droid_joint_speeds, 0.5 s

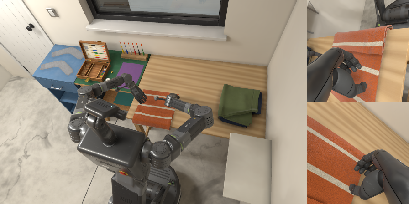R joints 75 28 -108 87 37 -48 83, 528 -79 52, -3 8 -100, 100 10 -3, 34, tips 14 23 124, 21 71 125, 4 72 126, -13 72 122, -28 74 110. L joints 68 33 -88 66 109 -69 -111, 498 162 61, 25 -3 -97, 63 76 14, 34, tips 15 -22 124, 21 -72 125, 4 -71 125, -12 -72 122, -28 -74 109. Torso joints 386. Base. Camera -249 -433 1401, 47 30 -83, 34 -93 -15

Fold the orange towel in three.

[0.00, -0.06, 0.01, -0.12, 0.03, 0.02, -0.06, 0.63, 0.002, -0.003, 0.000, 0.000, 0.003, 0.000, 0.000, 0.000, 0.000, 0.000, 0.000, 0.000, 0.000, 0.000, 0.000, -0.01, 0.07, 0.02, 0.09, -0.06, 0.29, 0.68, 0.64, 0.000, 0.000, 0.000, 0.000, 0.000, 0.000, 0.000, 0.000, 0.000, 0.000, -0.002, 0.000, 0.000, 0.000, 0.000, 0.000, 0.000, 0.000, 0.000]
